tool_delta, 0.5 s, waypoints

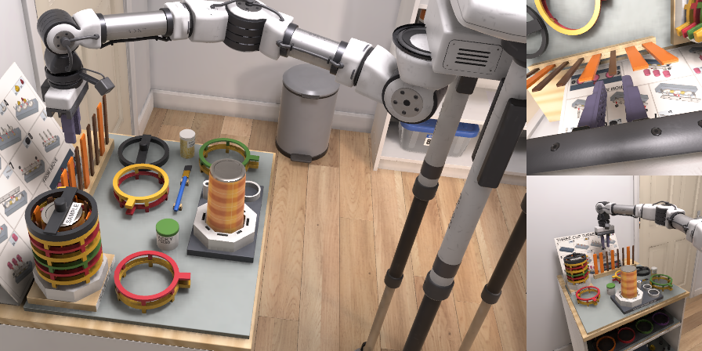R -321 788 1035, 0 100 -1, -8 -1 -100, 21. Base. Camera 1005, 5 64 76, 100 -8 0

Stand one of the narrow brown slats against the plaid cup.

R504497544500500501500 B500500500
